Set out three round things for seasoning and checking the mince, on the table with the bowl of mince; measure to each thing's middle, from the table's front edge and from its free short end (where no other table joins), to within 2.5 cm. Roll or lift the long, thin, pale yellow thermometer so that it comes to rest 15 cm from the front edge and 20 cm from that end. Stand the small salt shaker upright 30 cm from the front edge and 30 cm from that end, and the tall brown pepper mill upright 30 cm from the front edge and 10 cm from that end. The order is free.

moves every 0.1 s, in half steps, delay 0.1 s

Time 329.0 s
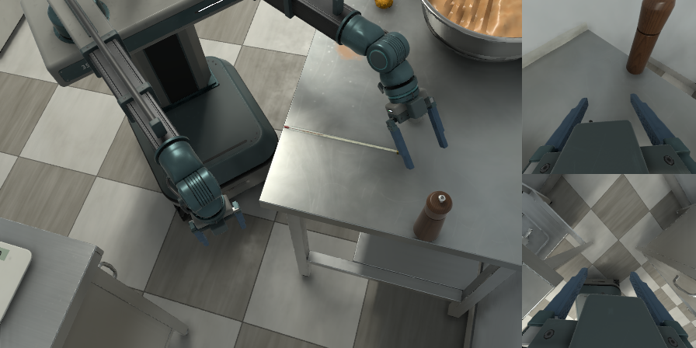C564 R447774345500600500408500460080e434711367 L562756375534572439414498449080e523711433

L467464407483518489500
L474468419484516489500
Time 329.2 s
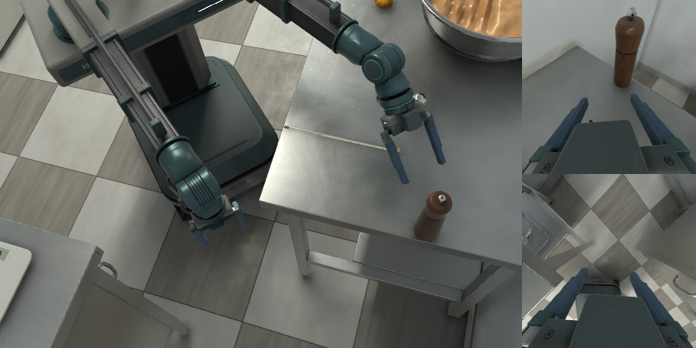C564 R447774345500600500408500460080e434711367 L558753365533566432410499456080e520711427

L482472434488512492500
L489482466493508496500
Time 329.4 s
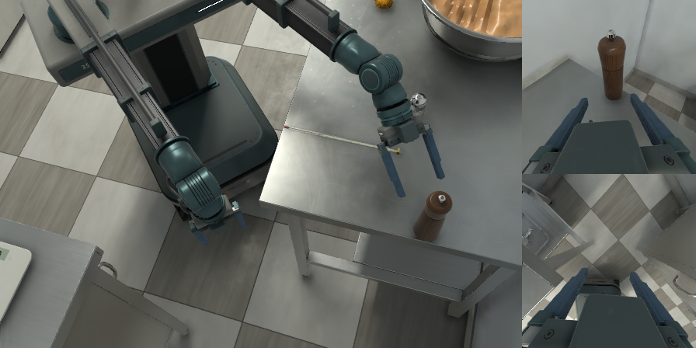C564 R447774345500600500408500460080e434711367 L556750356531562428408500460080e519711422

L495490488
L498494501498500499500
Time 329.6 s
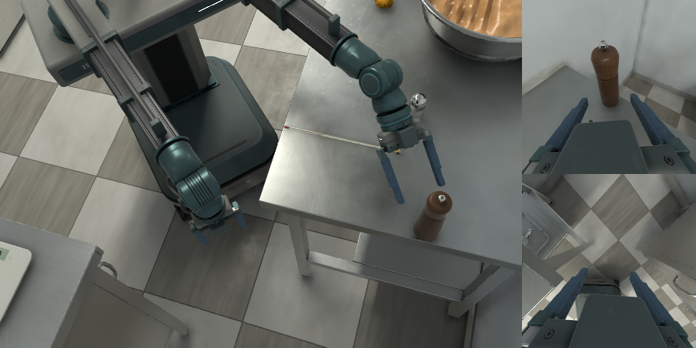C564 R447774345500600500408500460080e434711367 L555749353530560426407500463080e519711419

hold
hold
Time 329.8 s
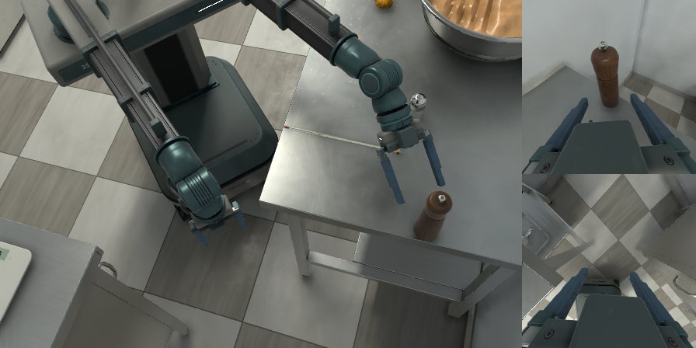C564 R447774345500600500408500460080e434711367 L555749353530560426407500462080e519711419

L511496478
L520496454
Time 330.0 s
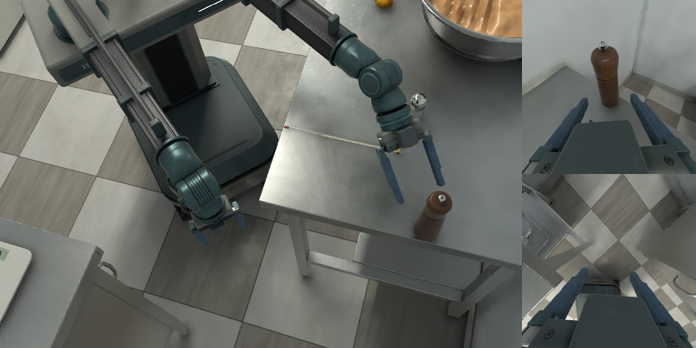C564 R447774345500600500408500460080e434711367 L555749353530560426407500462080e519711419

L527496437
L527496439500500500485
